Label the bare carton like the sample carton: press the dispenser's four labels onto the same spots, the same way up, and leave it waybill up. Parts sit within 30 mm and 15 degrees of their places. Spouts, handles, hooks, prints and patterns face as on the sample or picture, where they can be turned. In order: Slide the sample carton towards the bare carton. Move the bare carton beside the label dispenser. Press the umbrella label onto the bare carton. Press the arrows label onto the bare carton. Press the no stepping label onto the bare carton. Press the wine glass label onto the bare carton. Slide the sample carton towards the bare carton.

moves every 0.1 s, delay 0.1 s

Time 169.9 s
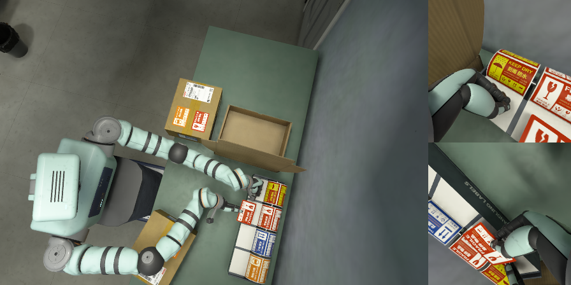C579 R526785233596506473496600509000t514539602i518546607m504546606e443732195 L545789251515578439427468440000t512467604i518460605m503460604e458774295

R464473483523494480500t500511495i499488496 L470483485499518486500e492521523
R465475479526490482500i497491496 L471486477498520486500e491519516
R466478477526487484500i498493497 L474489472497521486500e492514510
R467481475526484487500 L477492468497522486500
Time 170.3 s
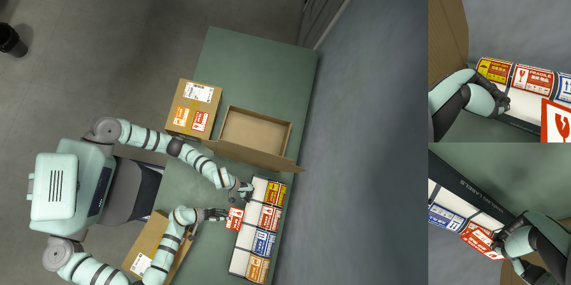C579 R511774226598487483519588544000t512537603i518543606m504546606e437728169 L533783243514574434408485463000t512467604i518460605m503460604e454783303

R467482474526480491500t503512495 L478492465496522486500
R467484473523477496500 L478493464495522487500
R467485473520475500500i499494498 L478494464495523487500
R468486476515474505500m500496498 L479494465494522487500
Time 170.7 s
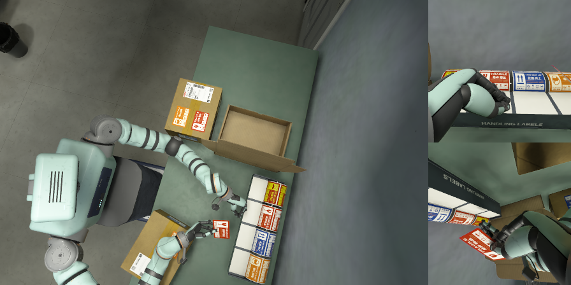C579 R497766215598481506507563577000t512536603i518543606m504546606e417734141 L524780227506568427400504496000t512467604i518460605m503460605e451787305

R470487478511474510500 L479494467494521488500
R470486480506475516500t503514494 L478493470495522488500
R469485483502476521500 L477492473495522488500
R469483487498479524500e487466499 L475490477495521489500
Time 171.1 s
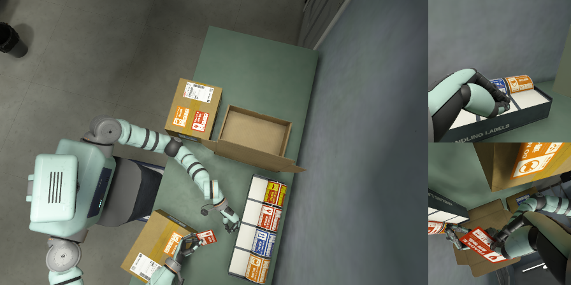C579 R483761206591497540466549580000t513537603i518544606m504546606e396733128 L514778212493563423407523527000t512467604i518460605m503460605e451787304

R470482490494482527500e494467504 L474489481495520489500
R471483494489486529500 L472489484496520489500
R471485497485489529500 L471489487497519489500
R472488500483492528500 L469489490498517489500i501498500
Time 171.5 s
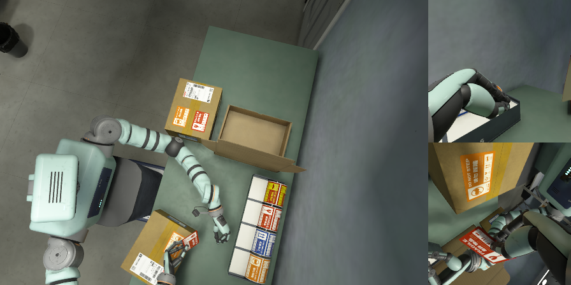C579 R470755202572536559431535563000t513537603i518544606m504546606e392718129 L502774203480562424424540552000t512467604i518460605m503460605e452786304

R473491503481495528500 L467490492500517490500
R473494506479498527500 L465492494501517490500t500498499
R473498508477500526500 L463494495502516490500i500498500
R472503510475501525500 L460497496503515491500
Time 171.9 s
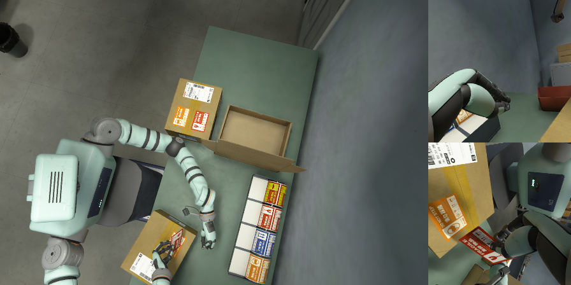C579 R457754203546576545416520551000t513537603i518544606m504546606e396708134 L487772200472566430447549569000t512467604i519460605m503460605e453785304

R472508512475502523500 L458500496504515491500
R473513512475503520500 L457502496505515491500t501497499
R475516511477504517500e523485525 L458504496506513492500
R481514509483503512500 L466504497505510495500
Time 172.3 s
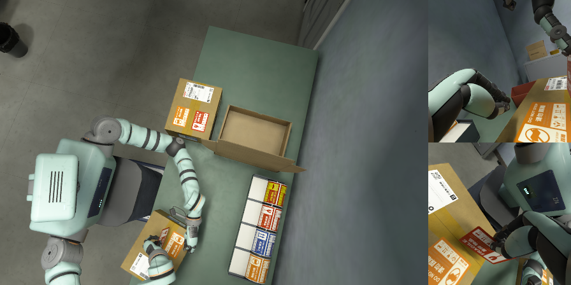C579 R444760206518598510413511548000t513537603i518544606m504546606e405700143 L468773197468575442470550581000t512467603i518460605m503460605e453784303

R487509506488501507500 L477503498503507497500
R493505503494500503500 L488501499502503498500
Rt504513494
hold
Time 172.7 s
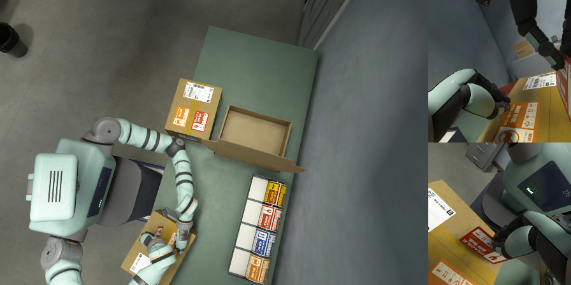C579 R439764208509599495413510548000t513537603i518544606m504546606e411697150 L460774197467579448479547586000t512467603i518460605m503460605e453784302

hold
R499498501
Li500499500
R499499503 L500499502
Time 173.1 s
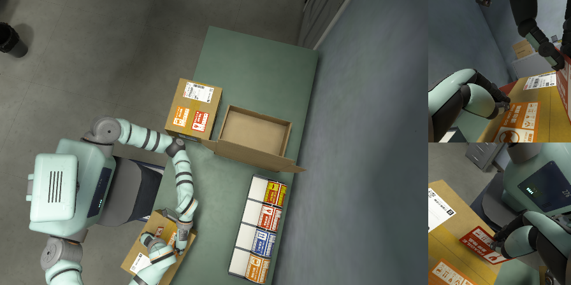C579 R439764208509599495413510548000t513537603i518544606m504546606e411697150 L460774197467579448479547586000t512467603i518460605m503460605e454783302

hold
hold
hold
R500502500500504500500 L503498501501500501500
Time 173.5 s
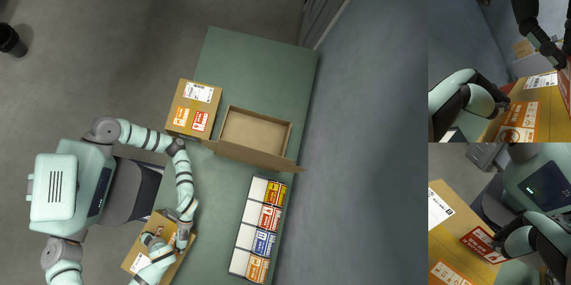C579 R439764208509599495413510548000t513537603i518544606m504546606e411697150 L460775197467579448479547586000t512467603i518460605m503460605e454784303

R501507500501507500500 L508498501503499502500
R501511500502509501500 L517498501505497503500
R499513501503509503500 L524497501507496505500
R494511504504506507500 L529497501509496506500
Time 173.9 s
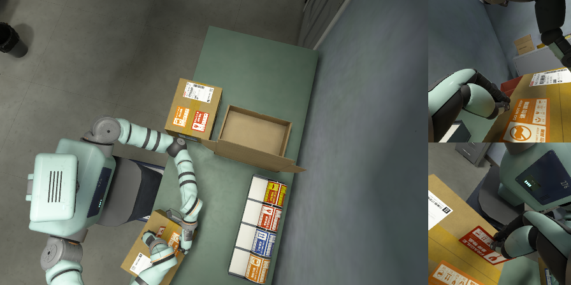C579 R440768208507600496419508558000t513537603i518544606m504546606e411699149 L466774197465580452475541588000t512467603i518460605m503460605e456780302

R490508506506502510500 L531497501510496506500
R490510506507500512500 L532496501510496506500
R491510505508500513500 L532496501509495506500
R494510504508500514500 L529497500509495505500
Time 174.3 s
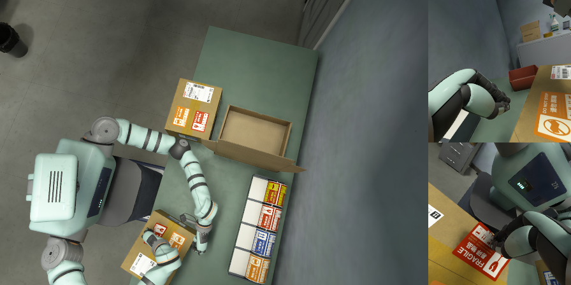C579 R436773210491599505421489560000t513537603i518544606m504546606e414705147 L480774198459583462466525591000t512467603i518460605m503460605e461770298

R497510502507500513500 L525497500508496505500
R499508500506500510500 L518497501506497503500i501498500
R501505500505500507500 L511498502504498501500
R500502501503500504500
